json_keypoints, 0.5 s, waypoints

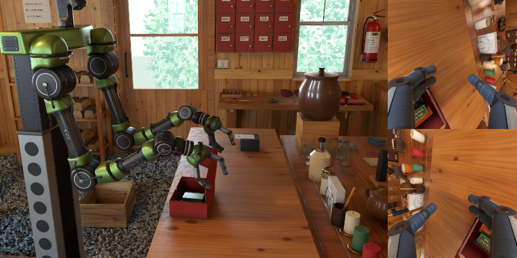R 671 -182 1037, 59 4 -81, -75 -34 -57, 60, tips 0 -39 145, 12 37 147, -12 39 147. L 672 177 1037, 59 -4 -81, 75 -35 56, 60, tips 0 39 145, 12 -38 147, -12 -38 147. Base. Camera 834 -1498 1650, -18 94 -30, 98 18 -1
{"right": {"points": [600.1, -186.4, 1133.9, 700.9, -167.8, 1059.8, 641.0, -195.3, 1014.6], "thumb": [0.0, -38.9, 145.4], "index": [11.5, 37.5, 146.8], "middle": [-11.5, 38.6, 146.9]}, "left": {"points": [601.3, 181.6, 1134.4, 701.9, 162.7, 1059.9, 642.0, 191.0, 1014.9], "thumb": [0.0, 38.9, 145.5], "index": [11.5, -38.0, 146.8], "middle": [-11.5, -38.4, 146.6]}, "base": [0.0, 0.0, 0.000]}

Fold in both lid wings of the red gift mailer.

{"right": {"points": [580.3, -183.7, 1131.1, 664.6, -148.8, 1046.0, 612.5, -174.1, 1011.0], "thumb": [0.0, -29.9, 144.4], "index": [11.5, 30.5, 145.8], "middle": [-11.5, 31.4, 145.9]}, "left": {"points": [581.6, 180.0, 1132.0, 664.9, 144.6, 1046.6, 614.0, 170.0, 1012.2], "thumb": [0.0, 28.9, 144.5], "index": [11.5, -31.0, 145.8], "middle": [-11.5, -30.9, 145.6]}, "base": [0.0, 0.1, 0.000]}
